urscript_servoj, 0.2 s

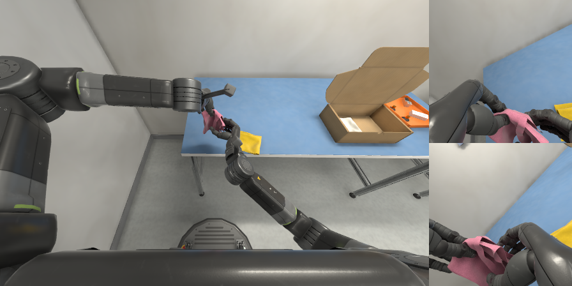R joints 14 16 -46 117 -40 -54 140, 491 -15 953, 70 69 -15, 70 -71 0, 44, tips 15 16 125, 21 74 125, 4 74 125, -13 75 122, -27 78 109. L joints 101 28 -102 112 47 -70 102, 509 14 1005, 16 -22 -96, -99 -5 -15, 0, tips 17 -40 125, 23 -53 127, 8 -51 126, -12 -47 122, -28 -48 109. Torso joints 300. Base. Head 0 52. Camera 84 0 1381, 59 0 -81, 0 -100 0
servoj([0.2456, 0.2867, -0.7988, 2.0452, -0.7063, -0.9402, 2.4483]) # right
rq_move(139) # right
set_thumb([0.015, 0.016, 0.125]) # right
set_index([0.021, 0.074, 0.125]) # right
set_middle([0.004, 0.074, 0.125]) # right
set_ring([-0.013, 0.075, 0.122]) # right
set_little([-0.027, 0.078, 0.109]) # right
servoj([1.7669, 0.4858, -1.7732, 1.9511, 0.8187, -1.2214, 1.7866]) # left
rq_move(255) # left
set_thumb([0.017, -0.040, 0.125]) # left
set_index([0.023, -0.053, 0.127]) # left
set_middle([0.008, -0.051, 0.126]) # left
set_ring([-0.012, -0.047, 0.122]) # left
set_little([-0.028, -0.048, 0.109]) # left
set_torso([0.300])
set_base([0.000, 0.000, 0.0000])
set_head([-0.0008, 0.9012])

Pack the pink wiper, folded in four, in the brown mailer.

rq_move(163) # right
set_thumb([0.015, 0.021, 0.125]) # right
set_index([0.021, 0.069, 0.125]) # right
set_middle([0.004, 0.069, 0.125]) # right
set_ring([-0.013, 0.069, 0.122]) # right
set_little([-0.027, 0.074, 0.109]) # right
set_thumb([0.021, -0.084, 0.098]) # left
set_index([0.018, -0.025, 0.112]) # left
set_middle([0.005, -0.038, 0.118]) # left
set_little([-0.028, -0.049, 0.109]) # left
set_base([0.000, 0.000, 0.0002])
